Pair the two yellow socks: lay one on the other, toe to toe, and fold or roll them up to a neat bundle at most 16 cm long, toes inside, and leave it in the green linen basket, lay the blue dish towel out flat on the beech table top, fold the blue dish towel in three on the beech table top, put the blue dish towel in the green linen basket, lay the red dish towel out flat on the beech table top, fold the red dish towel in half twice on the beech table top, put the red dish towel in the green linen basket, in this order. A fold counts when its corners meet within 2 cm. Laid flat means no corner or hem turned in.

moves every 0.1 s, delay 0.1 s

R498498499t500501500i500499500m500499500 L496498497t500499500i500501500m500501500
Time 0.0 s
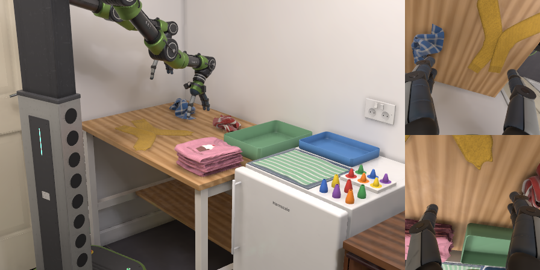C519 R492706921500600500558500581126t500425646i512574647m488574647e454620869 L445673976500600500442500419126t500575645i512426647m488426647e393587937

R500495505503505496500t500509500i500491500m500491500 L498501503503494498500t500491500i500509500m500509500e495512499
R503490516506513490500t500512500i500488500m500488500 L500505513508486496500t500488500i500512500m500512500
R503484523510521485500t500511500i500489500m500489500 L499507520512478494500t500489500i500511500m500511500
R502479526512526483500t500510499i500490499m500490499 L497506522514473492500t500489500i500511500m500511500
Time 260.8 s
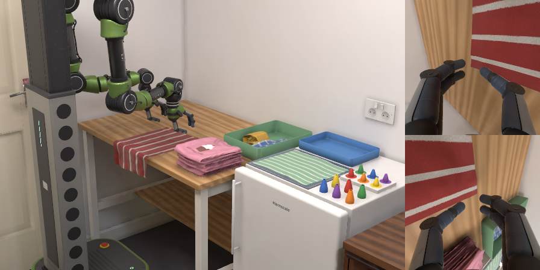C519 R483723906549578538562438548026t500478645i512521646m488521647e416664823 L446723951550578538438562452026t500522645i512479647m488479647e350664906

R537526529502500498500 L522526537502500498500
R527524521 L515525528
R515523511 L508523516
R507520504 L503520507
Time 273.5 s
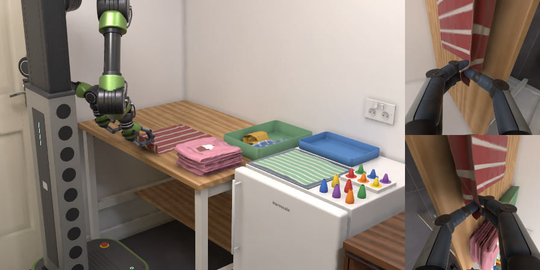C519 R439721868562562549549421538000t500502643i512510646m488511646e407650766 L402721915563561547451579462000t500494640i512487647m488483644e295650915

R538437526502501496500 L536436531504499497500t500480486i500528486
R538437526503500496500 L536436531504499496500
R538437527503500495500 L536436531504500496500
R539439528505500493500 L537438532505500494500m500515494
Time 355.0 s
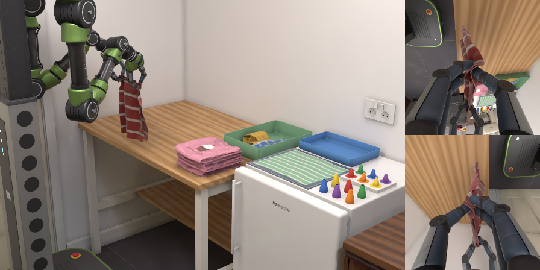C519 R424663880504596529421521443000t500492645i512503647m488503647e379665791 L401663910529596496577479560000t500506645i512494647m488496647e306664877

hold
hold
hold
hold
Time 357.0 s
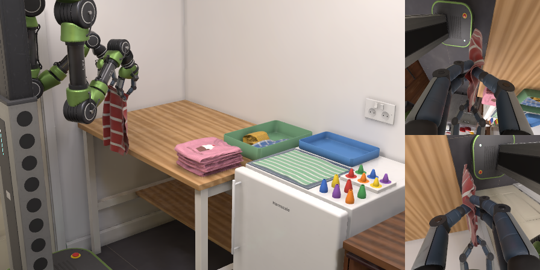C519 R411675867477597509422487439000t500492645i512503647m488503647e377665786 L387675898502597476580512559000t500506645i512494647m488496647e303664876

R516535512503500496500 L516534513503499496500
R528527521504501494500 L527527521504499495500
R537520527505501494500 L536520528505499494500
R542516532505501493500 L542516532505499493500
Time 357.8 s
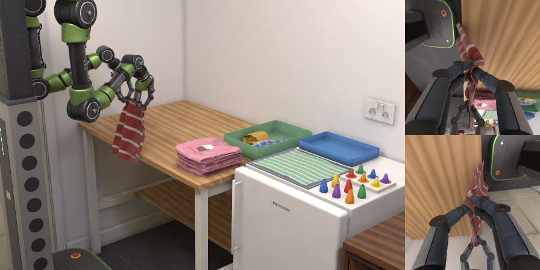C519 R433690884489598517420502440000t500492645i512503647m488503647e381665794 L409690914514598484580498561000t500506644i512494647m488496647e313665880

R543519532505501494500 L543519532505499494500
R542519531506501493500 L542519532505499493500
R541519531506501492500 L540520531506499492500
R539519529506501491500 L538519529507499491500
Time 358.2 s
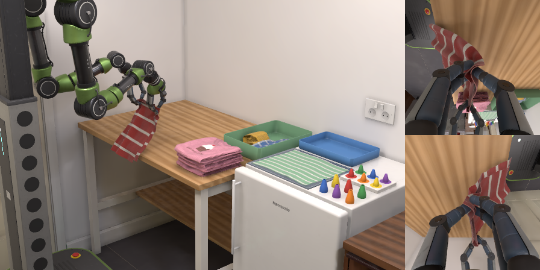C519 R447697894496597523420510441000t500492645i512503647m488503647e387664802 L423697925520597489579490561000t500506644i512494647m488496647e322664884

R535519526507501491500 L534520527507499490500
R526522520509502489500 L526522520509498488500
R516526512511502487500 L515526512510498487500
R500530499512502485500 L499529500511498485500
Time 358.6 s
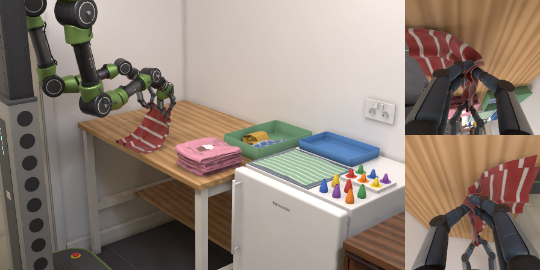C519 R457704902506595531421524444000t500492645i512503647m488503647e389663805 L433704933531595498576476561000t500506644i512494647m488496647e325664885

R485530488512502484500 L485530489512498484500
R473529480511501486500 L474529480511498486500
R467528475509501488500t500532479 L467528474509499488500
R464527473508501490500 L464527472507499490500
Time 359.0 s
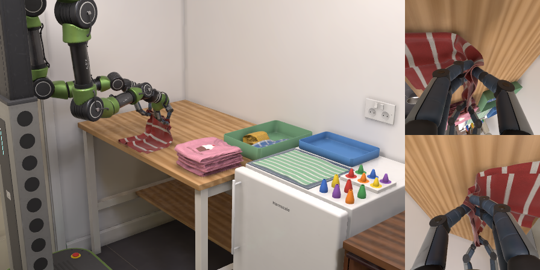C519 R451713898521589541425542449000t500492645i512503647m488503647e380665793 L428713929545589510569458559000t500506644i512494647m488495647e311665879

R464526473507501491500 L464526473506499491500
R467524475506500492500 L467523475505500492500
R470521477505500494500 L470521477505500493500
R474517480504500495500 L474518479504500494500
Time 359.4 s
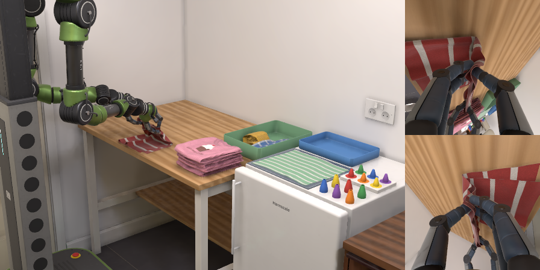C519 R441721890530583547429552453000t500492645i512503647m488503647e374664781 L418721921553583516564448556000t500506644i512494647m488495647e298663874

R482511486503500496500 L482512485
R489505492 L489506491t500469480
hold
hold
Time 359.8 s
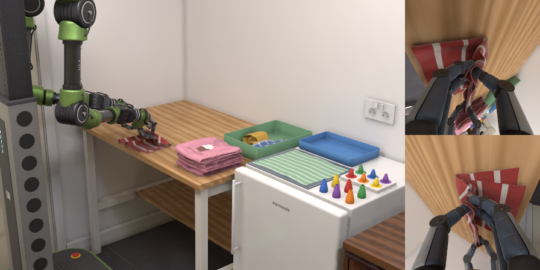C519 R437724887532581549430555454000t500492645i512503647m488503647e372663776 L413724917556581518563445555000t500506644i512494647m488495647e293662873

hold
R500500499
hold
hold
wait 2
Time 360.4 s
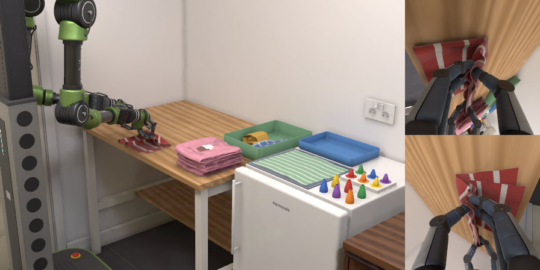C519 R437724887532581549430555454000t500492645i512503647m488503647e372663776 L413724917556581518563445555000t500506644i512494647m488495647e293662873

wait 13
R507493505499500502500 L507493505499500501500
R514487510498500503500 L514487511498501503500
R521482515497500504500 L520482516497501504500
R527479519496500506500 L526479520496501506500
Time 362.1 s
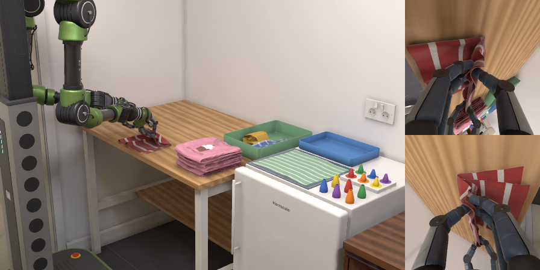C519 R440721889530583547429553453000t500492645i512503647m488503647e373664780 L417721920554583516564448556000t500506644i512494647m488495647e296663874

R533477524495499507500 L532476525495501507500
R539480529494499508500 L538480528494502508500
R543489532493498509500 L542488532494502508500
R544501533493498509500 L544501533494502509500
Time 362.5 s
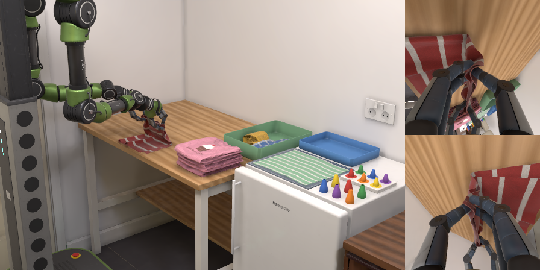C519 R451716898523588542425543450000t500492645i512503647m488503647e380665793 L428716929547588510568456558000t500506644i512494648m488495647e311665879

R544512532494499508500 L543511533494502508500
R539519528494499507500 L538519530495502508500
R533524523495499506500 L532523525495501507500
R527526519496499505500 L526526521496501506500
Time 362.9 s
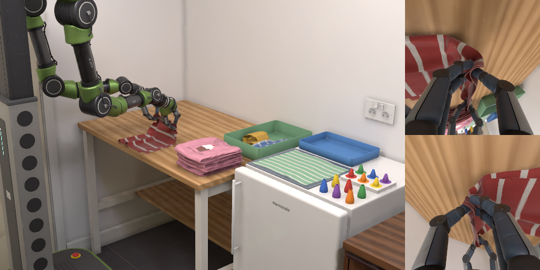C519 R464721908514592537423533446000t500492645i512503647m488503647e392662809 L441721938539592504573467559000t500506644i512494648m488495647e329663888

R523528517496500505500 L522528518497500505500
R522530516496500505500 L521530517497500505500
R521530515496500505500 L520531516497500504500
R517525511 L516524513497500503500
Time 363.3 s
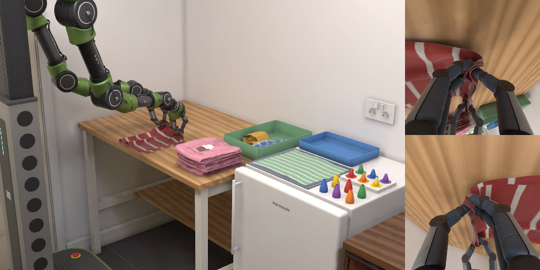C519 R472731913508594533421526444000t500492645i512503647m488503647e402657820 L448731944534594500575473560000t500506644i512494648m488495647e343658895

R510515506 L509515508
R504506502 L503506503500500501500
hold
hold
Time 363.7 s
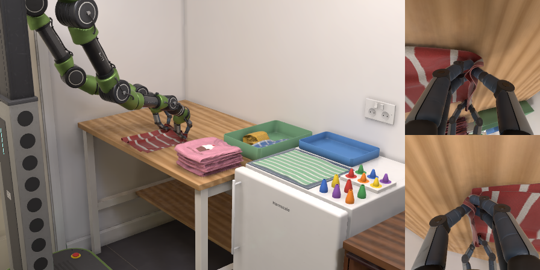C519 R474735915507595531421524444000t500492645i512503647m488503647e406655825 L451735946532595498576475561000t500506644i512494648m488495647e348656898

hold
hold
hold
R500500500t500528483i500478487m500478487 L499500501499500501500t500474483i500524486m500521487
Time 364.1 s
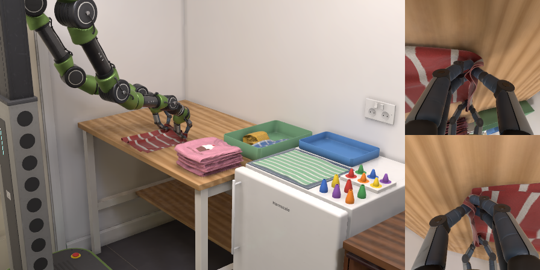C519 R475735915507595531421524444000t500492645i512503647m488503647e406654825 L451735946532595499576475561000t500506644i512494648m488495647e348656898

R500500500499500500500t500512492i500494494m500494494 L500501501t500490494i500509494m500507495
R501500501t500494499i500511499m500510499 L501501502t500508500i500493498m500491499
R502499502t500488501i500515500m500515500 L502500503t500514501i500488499m500486500
R505498504t500485502i500516501m500516501 L504499504t500517502i500486500m500485500
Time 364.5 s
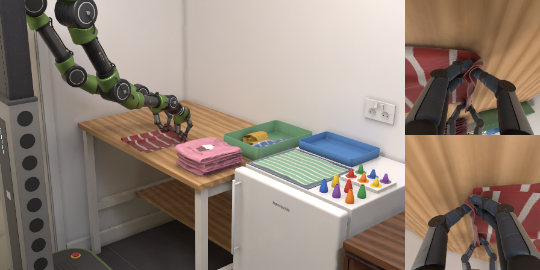C519 R475735916507595531421524443004t500489644i512510646m488510646e407654826 L451735947531595498576476561004t500511644i512490646m488489646e349655899

R507496506t500490502i500511501m500511501 L507497505t500511502i500490501m500490501
R510493507t500496500m500504500 L511493507t500504500i500496500m500496500
R511488507t500501500i500503500 L510487508
R505474499502500498500t500501500i500500501m500499500 L500473504502500498500t500499500i500501500m500501500
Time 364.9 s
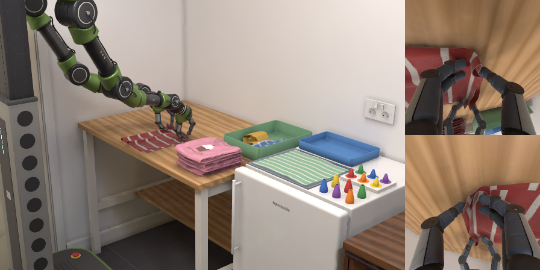C519 R478734918507595530421524443024t500479645i512521646m488520646e409652829 L454734949531595498576476561024t500521645i512480646m488480646e352653901

R496460487504500496500i500499500 L487460499503500496500
R482456473i500498500 L470456490503500496500
R472457464502500498500 L458458483
R465466458499500501500 L450466477500500501500
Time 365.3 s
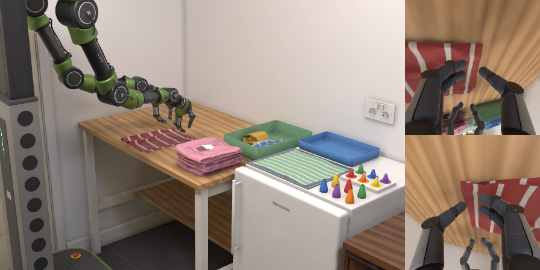C519 R473720910510594534422528444022t500480646i512519647m488519647e401658818 L446720947535594501575472560022t500520645i512481647m488481646e340659895

R462474456498500503500 L447474475498500503500
R460480455497500504500 L446481474497500505500
R459484454496499505500 L445485473496500505500
R458489453496499505500 L444489472496501505500
